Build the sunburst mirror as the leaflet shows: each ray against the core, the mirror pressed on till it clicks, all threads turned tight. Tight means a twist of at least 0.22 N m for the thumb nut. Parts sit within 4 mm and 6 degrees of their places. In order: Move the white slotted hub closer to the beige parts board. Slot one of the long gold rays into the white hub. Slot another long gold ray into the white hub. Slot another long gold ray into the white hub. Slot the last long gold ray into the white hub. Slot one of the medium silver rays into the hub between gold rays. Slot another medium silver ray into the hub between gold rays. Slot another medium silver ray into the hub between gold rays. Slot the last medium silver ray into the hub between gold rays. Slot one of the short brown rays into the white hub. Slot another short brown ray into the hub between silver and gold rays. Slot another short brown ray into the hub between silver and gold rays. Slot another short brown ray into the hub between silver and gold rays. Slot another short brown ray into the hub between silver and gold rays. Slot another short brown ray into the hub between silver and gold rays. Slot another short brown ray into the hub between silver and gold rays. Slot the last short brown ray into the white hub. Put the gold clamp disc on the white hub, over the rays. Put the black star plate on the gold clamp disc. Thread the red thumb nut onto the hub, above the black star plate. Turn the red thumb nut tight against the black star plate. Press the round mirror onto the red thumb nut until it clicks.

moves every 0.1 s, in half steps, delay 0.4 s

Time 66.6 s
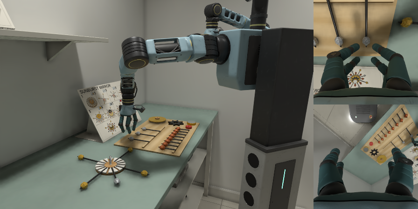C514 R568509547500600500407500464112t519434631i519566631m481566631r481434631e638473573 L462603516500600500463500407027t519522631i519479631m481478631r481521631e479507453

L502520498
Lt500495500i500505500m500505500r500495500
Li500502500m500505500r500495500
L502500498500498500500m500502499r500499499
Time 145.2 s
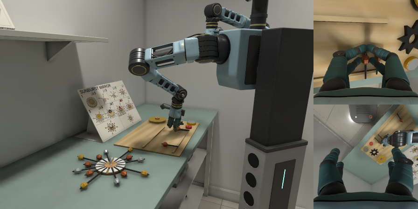C514 R568510547500600500407500464112t519434631i519566631m481566631r481434631e638473573 L523609545492597525536480591000t519508628i519496626m481484631r481517631e480516487

L381492386491560506500t500499500i500501500m500510497r500490497
L376498379491564506500t500493497i500510495m500517493r500483493
L372498378492566509500t500491496i500513494m500520492r500480492
L372498378492566511500
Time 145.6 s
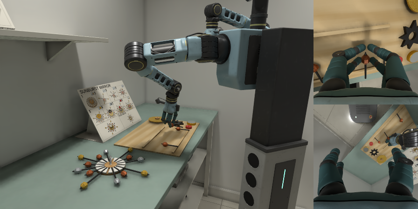C514 R568510547500600500407500464112t519434631i519566631m481566631r481434631e638473573 L513601537494597524550482585005t519512629i519491629m481483631r481517631e477510474

L371502378494566511500t500497499i500505498m500517493r500483493
L371508376494568511500t500504502i500495503m500507498r500493498e548478418
L371516376494568511500t500506503i500491504m500504499r500496499e538484440
L371522378495568513500t500505502i500492503e531490457
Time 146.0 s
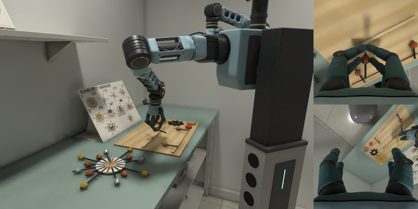C514 R568509547500600500407500464112t519434631i519566631m481566631r481434631e638473573 L494601518499598521576487564000t519508628i519496626m481483631r481516631e481506446

L380526384498562512500t500499499i500501499m500510496r500490496
L390526396498558512500t500493497i500511495m500518493r500483493
L414524417498546510500t500491496i500514493m500520491r500480491
L438518439499534508500i500510495r500481492
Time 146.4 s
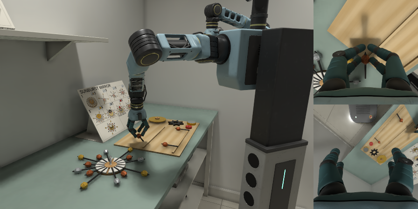C514 R568509547500600500407500464112t519434631i519566631m481566631r481434631e638473573 L473602499501598518594493533006t519512630i519491629m481482631r481517631e489502431

L464512463499520506500t500497499i500504498m500518493r500483493
Lt500504502i500494503m500507498r500493498
L495500493t500506502i500491503m500504498r500496499
hold
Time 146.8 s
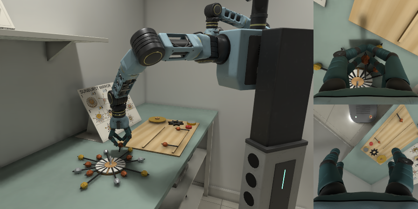C514 R568509547500600500407500464112t519434631i519566631m481566631r481434631e638473573 L456607483501599517600498504000t519508628i519496626m481483631r481516630e491502428

Lt500499500i500501500m500511497r500490497
Lt500493497i500511495m500518493r500483493
Lt500491496i500514494m500520492r500481492
Lt500494497i500510495
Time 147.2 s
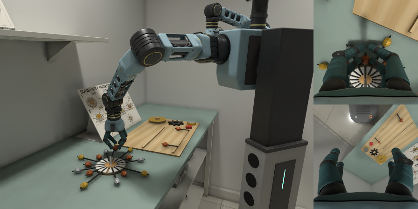C514 R568509547500600500407500464112t519434631i519566631m481566631r481434631e638473573 L453608480500599517600500498006t519512629i519490629m481482631r481517631e491502428

Lt500500501i500501500m500514495r500487495
Lt500506503i500491504m500504499r500496499
Lt500506502i500492503
L503506496502500500500t500501500i500497501m500509497r500492497
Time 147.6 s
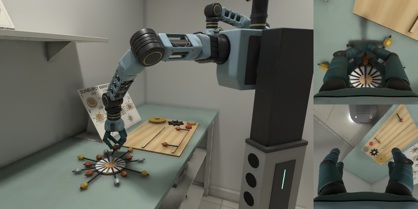C514 R568509547500600500407500464112t519434631i519566631m481566631r481434631e638473573 L453608480500599517600500498000t519508628i519496626m481483631r481516631e491502429

L503518493506502499500t500494497i500508496m500516493r500485494
L504526491508502500500t500491496i500513494m500520491r500481492
L504530491r500481492
L503526493504500501500i500507497
L503520493t500503502i500497502m500509497r500491497
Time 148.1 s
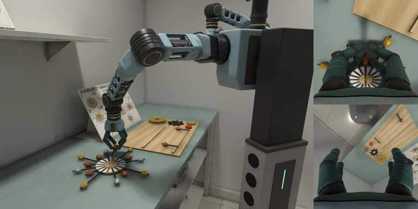C514 R568509547500600500407500464112t519434631i519566631m481566631r481434631e638473573 L453608480500599517600500498006t519512629i519490629m481483631r481516631e491502429

L503514494t500506503i500491503m500504499r500496499
L503508493t500506502
Lt500501500i500498500m500509497r500492497
L501500494t500494497i500508496m500515494r500485494e505506495
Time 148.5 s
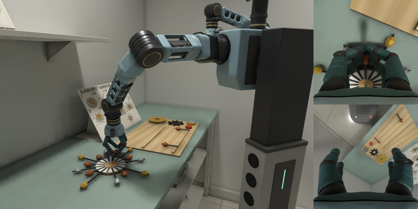C514 R568509547500600500407500464112t519434631i519566631m481566631r481434631e638473573 L453613479501598520600500497000t519508628i519496627m481483631r481516631e490503430

L501500494t500495498i500507497m500513495r500487495
Lt500503501i500497501m500506498r500495498
Lt500511503i500487504m500498500r500503500
Lt500512502i500485504m500496500r500505500
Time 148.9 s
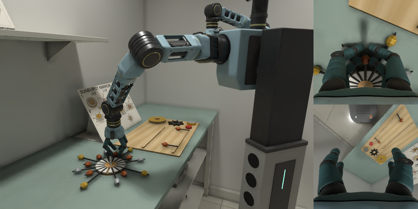C514 R568509547500600500407500464112t519434631i519566631m481566631r481434631e638473573 L453615478501598521600500497007t519512630i519489629m481483631r481516631e490504430

Lt500508501m500495500r500505500
hold
Lm500499500
hold
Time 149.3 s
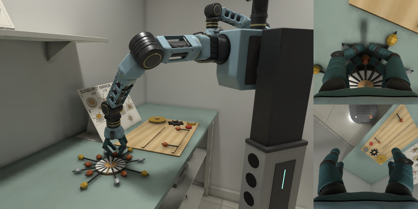C514 R568509547500600500407500464112t519434631i519566631m481566631r481434631e638473573 L453615477501598520600500497013t519516630i519487629m481482631r481518631e490504430

hold
L502484498
L504468501
L509448506500504500500
L518432514498510502500
L536432535496526501500
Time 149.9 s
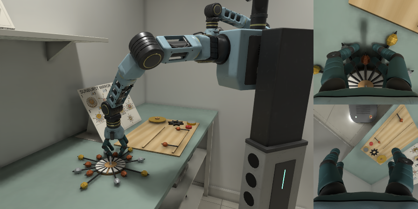C514 R568509547500600500407500464112t519434631i519566631m481566631r481434631e638473573 L453615477501598520600500497026t519521631i519479631m481478631r481522631e490504430

L558440558492542500500
L583460587487560502500e482494521
L602478607485576503500e465506544
L613490621484584507500
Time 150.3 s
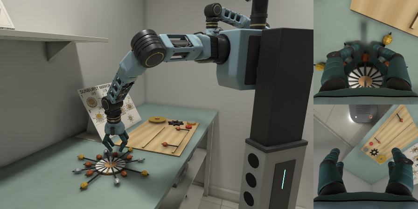C514 R568509547500600500407501464112t519434631i519566631m481566631r481434631e638473573 L454607479501598520600500494027t519521631i519479631m481478631r481522631e494501426

L621494625486588510500
L623496625486590510500
L625498625488590512500
L627498626490590512500
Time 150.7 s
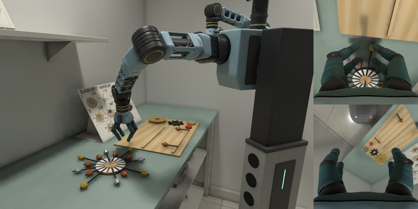C514 R568509547500600500407500464112t519434631i519566631m481566631r481434631e638473573 L465601489504599514595500468027t519521631i519479631m481478631r481522631e492500428

L627498626491590515500
L627498626493590515500e473536666
L625498625495590515500
L625498625497590516500
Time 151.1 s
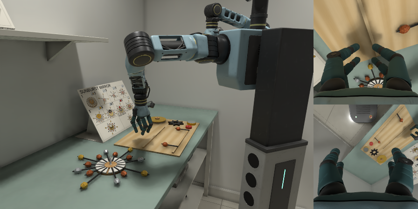C514 R568509547500600500407501464112t519434631i519566631m481566631r481434631e638473573 L483601509503600503569500427027t519521631i519479631m481478631r481522631e482504443

L624498621499588516500
L617500614503582517500
L607502602503574515500
L583504577504558511500
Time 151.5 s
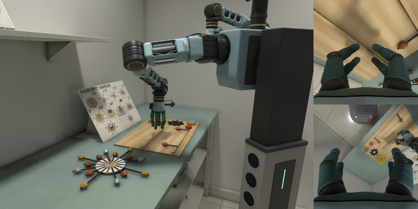C514 R568510547500600500407501464112t519434631i519566631m481566631r481434631e638473573 L502601529496600498526500403027t519521631i519479631m481478631r481522631e477510468

L559506554503540507500
L533506529504522503500
hold
L506500503502504500500
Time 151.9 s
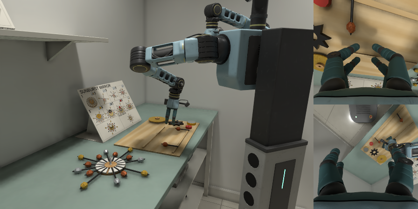C514 R568510547500600500407501464112t519434631i519566631m481566631r481434631e638473573 L522601549486599502476499403027t519521631i519479631m481478631r481522631e484515499

hold
L502498498
hold
L502502498
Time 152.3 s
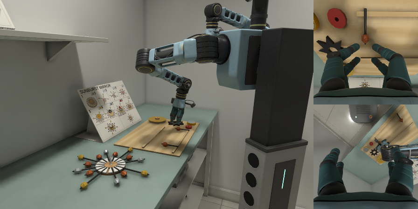C514 R569509547500600500407500464112t519434631i519566631m481566631r481434631e638473573 L527602555484599505464499407027t519521631i519479631m481478631r481522631e486516503

L500516498
L500534500
L500548500
L500552500
L500546498
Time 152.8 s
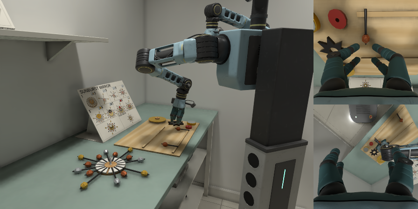C514 R568510547500600500407500464112t519434631i519566631m481566631r481434631e638473573 L527602555484599506463500407027t519521631i519479631m481478631r481522631e486516503

L500534498t500496500i500504500m500505500r500495500
L500520498r500490500
L502510498t500496500i500504500r500496500
Lt500496500i500504500m500505500r500496500
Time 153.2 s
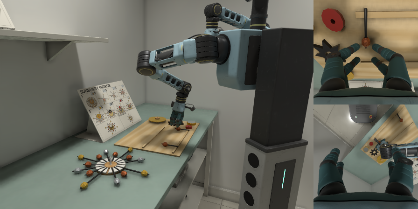C514 R568509547500600500407500464112t519434631i519566631m481566631r481434631e638473573 L527609555484599506463499407027t519521631i519479631m481478631r481522631e487519504

Lt500501500i500499500r500497500
Lt500498500i500504499m500503499r500496499
Lt500493498i500512496m500509496r500490496
Lt500488496i500519493m500515493r500484493
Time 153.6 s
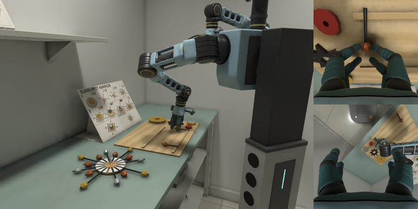C514 R568509547500600500407500464112t519434631i519566631m481566631r481434631e638473573 L527613555484599506463500407020t519518631i519482631m481483631r481516631e488521505

Lt500488495i500519492m500515493r500485493
Lt500486495i500520492m500511495r500489495
L502486498t500487495
L500470498500498500500
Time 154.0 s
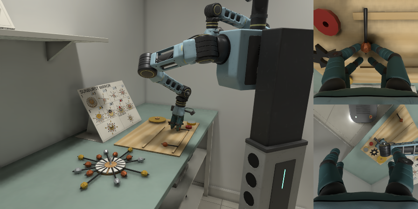C514 R568510547500600500407500464112t519434631i519566631m481566631r481434631e638473573 L527613555484599506463500407018t519517631i519483631m481488630r481511630e489521505

L499450494500492500500
L495436483500484500500
L487438463500466500500
L477448441500446500500
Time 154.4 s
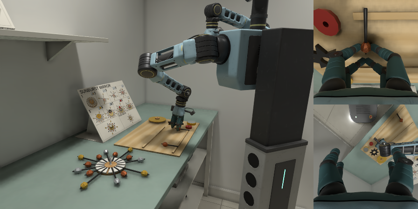C514 R568510547500600500407500464112t519434631i519566631m481566631r481434631e638473573 L527613555484599506463500407016t519516630i519484631m481494627r481505627e488521505

L465466414500420500500
L457482396500402500500
L451492383500390502500e469488407
L448498376498384502500
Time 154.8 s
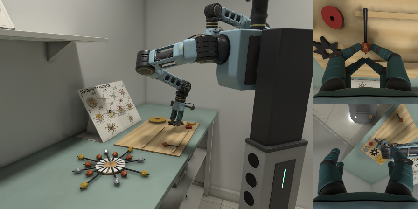C514 R568510547500600500407500464112t519434631i519566631m481566631r481434631e638473573 L526605553484599505470500405016t519516630i519484631m481494627r481505627e486517502

L448500376498380500500
L447500374498380500500
L447500374498380500500
L447498374498382500500
